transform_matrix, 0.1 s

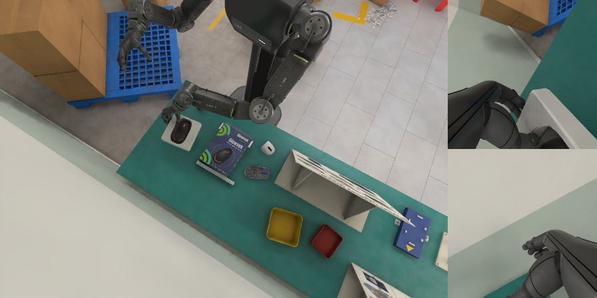R 510 -228 1133, 36 86 -36, 92 -38 3, 81, tips 13 -10 103, 18 89 104, 3 90 105, -11 90 102, -24 88 86. L 549 -94 865, 43 28 -86, -35 93 12, 30, tips 13 -18 105, 20 -60 105, 5 -60 105, -8 -35 48, -18 -35 43. Base. Camera 705 363 1776, -22 -20 -95, -65 76 -1
right matrix: 0.115 0.925 0.362 0.510 0.344 -0.379 0.859 -0.228 0.932 0.026 -0.362 1.133; gripper: 0.081; thumb: 0.013 -0.010 0.103; index: 0.018 0.089 0.104; middle: 0.003 0.090 0.105; ring: -0.011 0.090 0.102; little: -0.024 0.088 0.086
left matrix: -0.830 -0.349 0.434 0.549 -0.247 0.929 0.275 -0.094 -0.500 0.122 -0.858 0.865; gripper: 0.030; thumb: 0.013 -0.018 0.105; index: 0.020 -0.060 0.105; middle: 0.005 -0.060 0.105; ring: -0.008 -0.035 0.048; little: -0.018 -0.035 0.043
base: 0.000 0.000 0.000

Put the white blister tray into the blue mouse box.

right matrix: 0.116 0.925 0.362 0.510 0.347 -0.380 0.858 -0.228 0.931 0.026 -0.365 1.133
left matrix: -0.831 -0.350 0.433 0.549 -0.245 0.928 0.279 -0.094 -0.500 0.125 -0.857 0.889; gripper: 0.015; thumb: 0.014 -0.039 0.099; index: 0.019 -0.049 0.103; middle: 0.005 -0.050 0.102
